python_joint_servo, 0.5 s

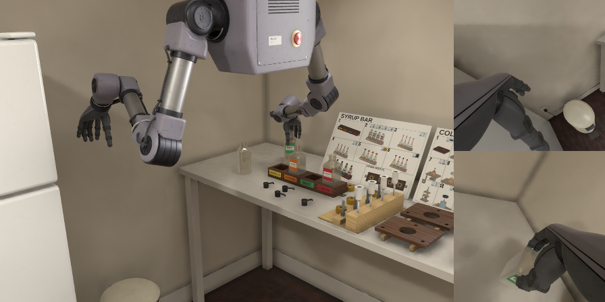R joints 2 31 67 0 -48 59, 430 -606 122, 0 0 -100, 59 -81 0, 50, tips 15 12 124, 23 76 125, 5 77 126, -13 77 121, -33 71 109. L joints -5 21 128 15 -84 13, 430 331 317, 0 0 -100, -100 0 0, 96, tips 15 12 123, 26 -105 124, 5 -106 125, -16 -106 122, -40 -102 103. Torso joints 653. Base. Camera -948 954 703, 73 -62 -29, -66 -75 -4
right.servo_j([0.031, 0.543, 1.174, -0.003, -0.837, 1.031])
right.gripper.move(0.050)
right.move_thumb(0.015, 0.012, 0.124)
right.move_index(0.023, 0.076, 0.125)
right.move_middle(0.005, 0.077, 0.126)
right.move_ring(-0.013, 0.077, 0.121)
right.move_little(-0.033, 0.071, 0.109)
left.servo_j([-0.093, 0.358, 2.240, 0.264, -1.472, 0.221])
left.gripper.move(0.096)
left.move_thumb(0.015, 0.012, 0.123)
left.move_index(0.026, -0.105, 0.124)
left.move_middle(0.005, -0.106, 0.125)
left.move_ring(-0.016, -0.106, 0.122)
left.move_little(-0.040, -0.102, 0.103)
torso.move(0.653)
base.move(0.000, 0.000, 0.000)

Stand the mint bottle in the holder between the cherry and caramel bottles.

right.servo_j([-0.425, 0.773, 1.695, 0.048, -1.096, 1.503])
right.gripper.move(0.035)
right.move_thumb(0.017, 0.042, 0.118)
right.move_index(0.022, 0.060, 0.122)
right.move_middle(0.005, 0.067, 0.123)
right.move_ring(-0.014, 0.074, 0.122)
right.move_little(-0.033, 0.070, 0.109)
left.servo_j([-0.093, 0.357, 2.240, 0.262, -1.472, 0.219])
